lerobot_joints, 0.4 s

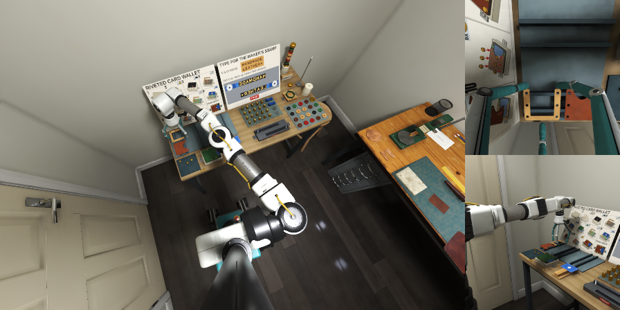R joints 94 -15 -105 17 -76 85 56, 696 145 30, 0 0 -100, -91 41 0, 94, tips 0 -40 200, 35 20 199, -68 39 200. Torso joints 291. Camera 107 -19 970, 34 -11 -93, -30 -95 0
{"j1.pos": 94.2, "j2.pos": -15.3, "j3.pos": -104.8, "j4.pos": 16.9, "j5.pos": -76.3, "j6.pos": 85.1, "j7.pos": 56.2, "grip.pos": 53, "thumb_x.pos": 0.0, "thumb_y.pos": -40.4, "thumb_z.pos": 199.6, "index_x.pos": 35.3, "index_y.pos": 19.9, "index_z.pos": 199.5, "middle_x.pos": -68.2, "middle_y.pos": 39.4, "middle_z.pos": 199.7, "t1.pos": 290.9}

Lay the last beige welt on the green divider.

{"j1.pos": 93.8, "j2.pos": -15.6, "j3.pos": -104.9, "j4.pos": 16.3, "j5.pos": -76.4, "j6.pos": 84.8, "j7.pos": 55.9, "grip.pos": 53, "thumb_x.pos": 0.0, "thumb_y.pos": -40.2, "thumb_z.pos": 199.7, "index_x.pos": 35.6, "index_y.pos": 19.6, "index_z.pos": 199.1, "middle_x.pos": -64.2, "middle_y.pos": 37.4, "middle_z.pos": 200.7, "t1.pos": 290.9}
